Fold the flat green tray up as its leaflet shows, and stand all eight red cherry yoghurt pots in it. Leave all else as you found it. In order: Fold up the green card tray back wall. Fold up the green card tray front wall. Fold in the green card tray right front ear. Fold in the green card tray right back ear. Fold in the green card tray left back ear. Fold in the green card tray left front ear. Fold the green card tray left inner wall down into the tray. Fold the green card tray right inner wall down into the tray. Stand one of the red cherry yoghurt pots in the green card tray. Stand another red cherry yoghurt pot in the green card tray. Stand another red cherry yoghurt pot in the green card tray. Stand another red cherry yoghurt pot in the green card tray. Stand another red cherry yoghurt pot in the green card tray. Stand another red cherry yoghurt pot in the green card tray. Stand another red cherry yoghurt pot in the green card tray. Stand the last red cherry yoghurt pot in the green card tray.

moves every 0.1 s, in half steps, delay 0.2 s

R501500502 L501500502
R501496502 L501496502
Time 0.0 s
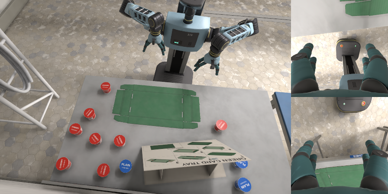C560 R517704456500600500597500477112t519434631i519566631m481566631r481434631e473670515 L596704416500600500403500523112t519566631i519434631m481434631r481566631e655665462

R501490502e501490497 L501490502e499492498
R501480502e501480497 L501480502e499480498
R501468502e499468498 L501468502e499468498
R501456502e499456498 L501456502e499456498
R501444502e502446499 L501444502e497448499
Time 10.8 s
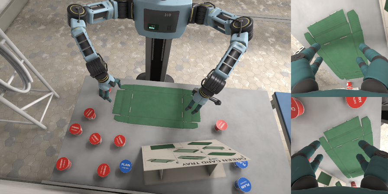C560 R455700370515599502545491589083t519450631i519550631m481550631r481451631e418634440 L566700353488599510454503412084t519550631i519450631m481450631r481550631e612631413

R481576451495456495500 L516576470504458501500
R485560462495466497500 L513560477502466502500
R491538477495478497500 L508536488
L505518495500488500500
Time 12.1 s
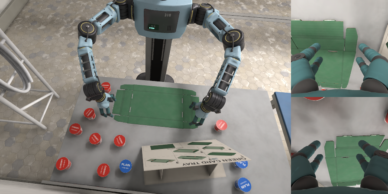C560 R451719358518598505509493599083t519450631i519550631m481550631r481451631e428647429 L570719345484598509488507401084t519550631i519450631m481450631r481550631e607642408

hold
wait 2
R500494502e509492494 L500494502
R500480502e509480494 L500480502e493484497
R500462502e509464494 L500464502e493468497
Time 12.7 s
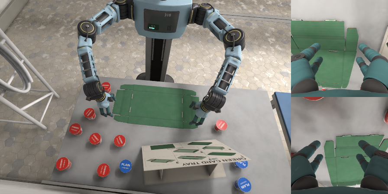C560 R451719358518598505509493599083t519450631i519550631m481550631r481451631e427647429 L570719345484598509488507401084t519550631i519450631m481450631r481550631e608642408

R501450504e507454496 L501450504e495456497
R501450504e505452497 L499450504e495454497
R501462504e505464497 L499460504e496466499
Le493482497
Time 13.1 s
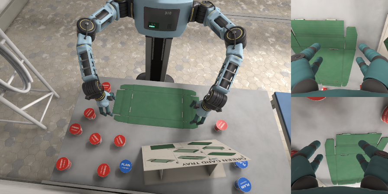C560 R451714358518598505509493599083t519450631i519550631m481550631r481451631e428642429 L570715345484598509488507401084t519550631i519450631m481450631r481550631e608637408

hold
hold
hold
L501498504
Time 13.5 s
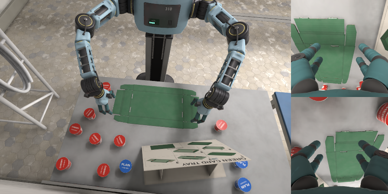C560 R451710358518598505509493599083t519450631i519550631m481550631r481451631e428637429 L570710345484598509488507401084t519550631i519450631m481450631r481550631e608633408

hold
hold
B496503500
B487509500
B477517499
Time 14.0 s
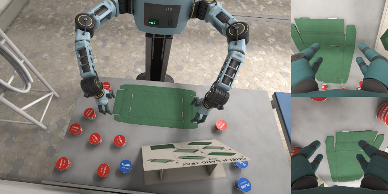C560 R451710358518598505509493599083t519450631i519550631m481550631r481451631e428637429 L570710345484598509488507401084t519550631i519450631m481450631r481550631e608633408

B473519499
R508490510498500502500 B480514499
hold
R492508494
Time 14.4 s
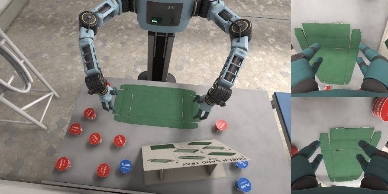C560 R457710365519598505509493599083t519450631i519550631m481550631r481451631e433637436 L576710352484598509488507401084t519550631i519450631m481450631r481550631e614632415

hold
hold
R504492509
hold
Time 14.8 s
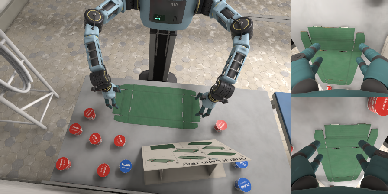C560 R458710366518598505510493599083t519450631i519550631m481550631r481451631e436637438 L577710353484598509488507401084t519550631i519450631m481450631r481550631e614633417

hold
hold
hold
hold
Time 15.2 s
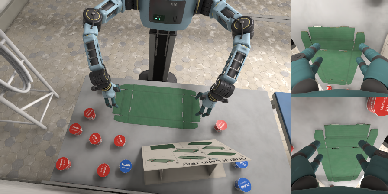C560 R459709367518598505510494599083t519450631i519550631m481550631r481451631e435637438 L578709354484598509488507401084t519550631i519450631m481450631r481550631e615632417

hold
hold
hold
R498520500 L504520499
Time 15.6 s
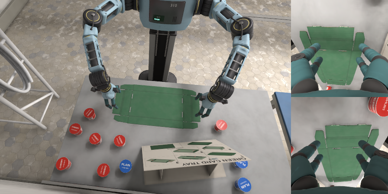C560 R458710367518598505510493599083t519450631i519550631m481550631r481451631e435637438 L578710354484598509488507401084t519550631i519450631m481450631r481550631e615633417

R495546495 L507546494
R490578490 L510578490
R487600489 L513600487
R490600492 L512600489
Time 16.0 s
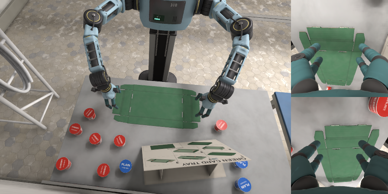C560 R458712367518598505510493599083t519450631i519550631m481550631r481451631e436638437 L578712353484598509488507401084t519550631i519450631m481450631r481550631e615634417

R493588495 L509586494498500500500
R498556500 L504556499
hold
R501510504 L501510504
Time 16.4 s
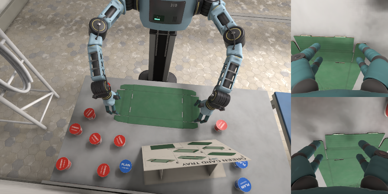C560 R456727365518598506509493599083t519450631i519550631m481550631r481450631e441647435 L580727351484598510488508401084t519550631i519450631m481450631r481550631e610644415

hold
hold
R501498504
hold
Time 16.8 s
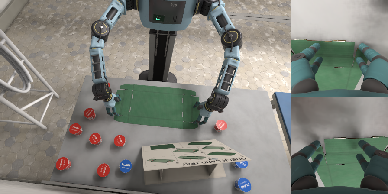C560 R456731364518598505510493599083t519450631i519550631m481550631r481450631e442650434 L580731351483598509488507401084t519550631i519450631m481450631r481550631e609647415

hold
R501506504 L499506506
R501514506 L499514506
R507516511 L496516511
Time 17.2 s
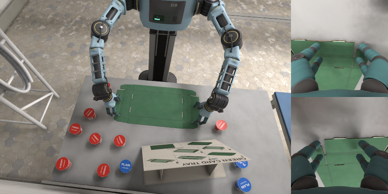C560 R456731365518598505510493599083t519450631i519550631m481550631r481450631e442650434 L580731351484598509488507401084t519550631i519450631m481450631r481550631e609647415

R510510518 L494510520
R514504534 L494508538
R516504552 L496506556
R513504567 L501504569t500496501e560478519
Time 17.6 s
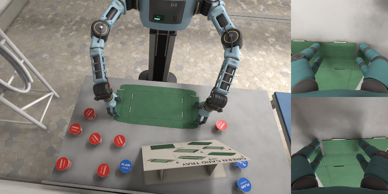C560 R457733366518598504510494599085t519448631i519550631m481550631r481450631e442650434 L580732352484598508488506401086t519552631i519450631m481450631r481550631e609647415

R513502577t500504501 L506504579t500494501e565484524
R513502583 L509504586t500493501e568494528
R514502587t500505501 L512504588t500492501e567494532
R512502588t500505501 L512504588t500492501
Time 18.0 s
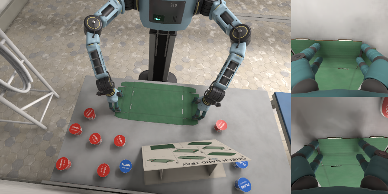C560 R459733373517598503510495599086t519447630i519550631m481550631r481450631e433646439 L580733360484598506488505401088t519555630i519450631m481450631r481550631e618642418

R512502588t500505501 L512504588
R511502586t500505501e464480539 L509504586t500493501e555504535
R511502584e468484538 L509504586t500494501
R512502579e468496538 L510504582t500494501
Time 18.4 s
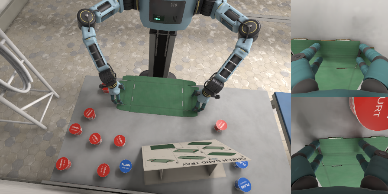C560 R461733387517598503510495599084t519449631i519550631m481550631r481450631e425642447 L581733374484598506488504401084t518551631i519450631m481450631r481550631e629640423

R510502572e470506540 L511504573e538506530
R508502552e480510529 L508504554e528508522
hold
L502504516
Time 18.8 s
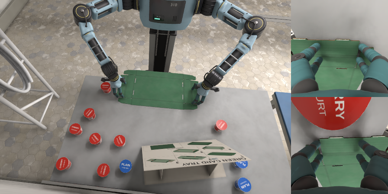C560 R462733398517598503510495599083t518450631i519550631m481550631r481450631e419640453 L583733385484598506488504401083t518549631i519450631m481450631r481550631e637640429

hold
R501504506
Lt501496501
R501502506t500507500i500493498m500494499r500507498 L499500506t501501502i500494500m500494500r500506500
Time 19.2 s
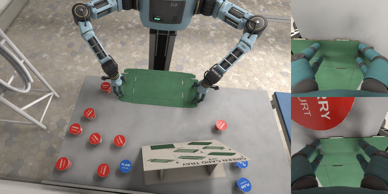C560 R463732400517598504510495599083t519450631i519550631m481550631r481450631e418641456 L583732388484598507488505401083t518549631i519450631m481450631r481550631e639641431

R501496504t500511490i500486487m500487488r500514487 L491484504t501506502i500492500m500492500r500508500
R500486502t500512488i500485486m500486487r500515486 L477468505504500499500t500507501
R502472498t500516483i500485485m500484484r500515485 L440466516501500496500t500507500
R503462495t500505499i500493499m500492499r500507499 L405472534498500492500t499504499
R517462486504500501500t500502497i500496495m500496495r500504495 L375486547496500491500
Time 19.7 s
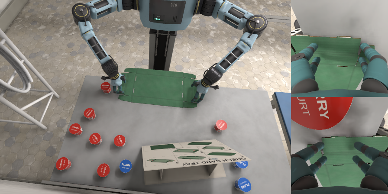C560 R463732401518598505510494599057t519462622i519536620m481537621r481464620e418641456 L581730388484598508488506401096t519556633i519443631m481443631r481557631e639640431

R534470476507498505500t500502498i500497498m500497498r500503498 L362492554493500489500t500500499
R551486464512498506500t500511493i500486493m500486493r500514493 L357498555493500489500t500500499e400488439
R562498459514498507500t500502497i500500499m500500499r500500499 L359500555494500491500e384492440
R568506458514500507500t500505498i500491495m500491495r500509495 L359500555496500491500
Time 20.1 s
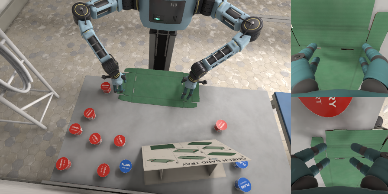C560 R465726398517598507509491599044t519469617i519529615m481530616r481471615e419639454 L563727394490599506489504401099t519558632i519443631m481442631r481558631e631638424

R570508457514500507500t500497500i500505500m500505500r500495500 L359498557496500491500
R572510457512500508500t500503498i500497497m500497497r500503497 L359498557494500491500
R572510457512498508500t500498499i500506501m500505500r500494501 L365500555494500491500
R572510457512498509500i500504500r500496500 L387508546494500493500
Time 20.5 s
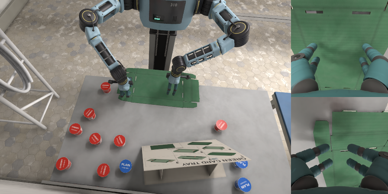C560 R475727391513598515509484598035t519473614i519524612m481524613r481476612e429640443 L541728402495600503489502401099t519558631i519442631m481442631r481558631e612637415

R572510455512498509500 L418518535
R570510457512500509500 L452530521498500498500
R568508458512500508500 L478536511
R561506463512500506500 L495528507492500500500
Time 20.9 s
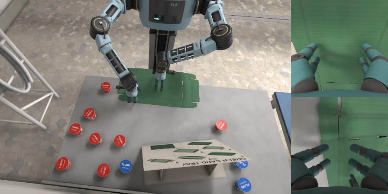C560 R486729384508597523509477597040t519472613i519528612m481528613r481472612e443644433 L524729409500600500489500401099t519558631i519442631m481442631r481558631e593639412

R553506470510498506500 L501514506484500502500e488492501
R542506478 L502500508476500503500
R533504484503500503500 L502494508472500504500
R521502491502500502500 L502494508472500504500
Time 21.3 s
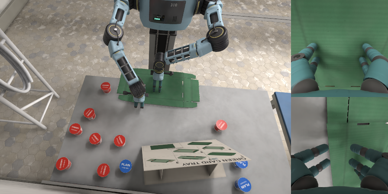C560 R495730378505595529510470595040t519472613i519528612m481528613r481472612e460649428 L522733409500600496489496401100t519558631i519442631m481442631r481558631e589641412

R512500499 L502496508476500503500
R505502513 L501498506482500502500
R504504528
R503506538 Lm500499500
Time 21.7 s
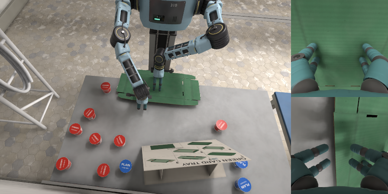C560 R498731377504595531510469594040t519472613i519528612m481528613r481472612e469653427 L522732410498598482489482402100t519558631i519442631m481442631r481558631e587637413

R503506538 Li500499500
R501504531
R501502520 L500502500502500500500
R501500512 L500504498510500500500
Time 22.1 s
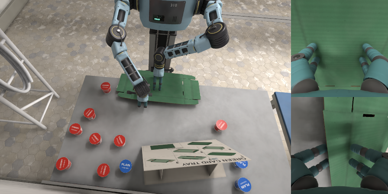C560 R499732382503595530510469595040t519472613i519528612m481528613r481472612e463651427 L522732410497598479489479403100t519558631i519442631m481442631r481558631e587636413

L501506496518500498500
L501510496526500496500m500500499r500501499
L501514494530500497500
R501492506t500501499 L501518494534500496500
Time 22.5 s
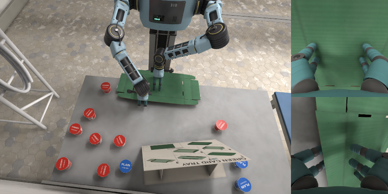C560 R499732383503595531510469595041t519471613i519528612m481528613r481471613e461650427 L522732410498599484489484402100t519558631i519442631m481442631r481558631e587637413

R502486510 L501522494536500496500i500501500m500500501r500501500
R504478516r500502498 L503526495534500496500m500500501
R504470520t500502498r500503498 L503526497530500497500t500499501
R506468525 Lr500500501
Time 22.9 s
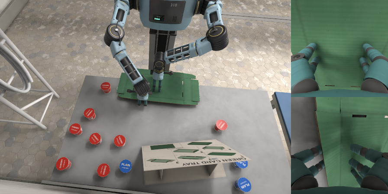C560 R499732384504595532510468594042t519470614i519528612m481528613r481470614e461651428 L522733409500600498489498401101t519559630i519442631m481442631r481558630e588640412

R505468530t500502499i500499500r500502499
R506476534t500503499i500496499m500496499r500505499e471468507 Lt500497502
R504482534t500505498i500493497m500493497r500508497 Lr500499502
R504490536t500507497i500493497m500493497r500510496 Lr500499502
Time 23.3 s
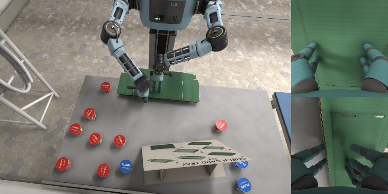C560 R500729388504595531510469594043t519469615i519528612m481528613r481468615e457647428 L521733409500600504490504401101t519560630i519442631m481442631r481559630e588642412

R504498536 Lt500497502
R504504534t500507496i500498499m500498499r500510495 Lt500496501r500499501
R503508532t500504497i500501500m500501500r500507496
R504512528t500503499i500503501m500503501r500505497 Li500504501m500504501r500496501
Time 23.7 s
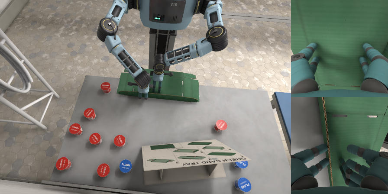C560 R500727393503595531510469595034t519471614i519521610m481521610r481470614e453644429 L521733409500600503490503401101t519559631i519442631m481442631r481559631e588642412

R504514528t500501500r500503498 Lt500493502i500510502m500510502r500490502
R503516524t500501500i500503501m500503501 Lt500492502i500511502m500512502r500488502
R503518522m500503501r500503499 Lt500494501i500506501m500506501r500491502
Ri500502501r500502499 Lt500496501i500499500m500500499r500494502
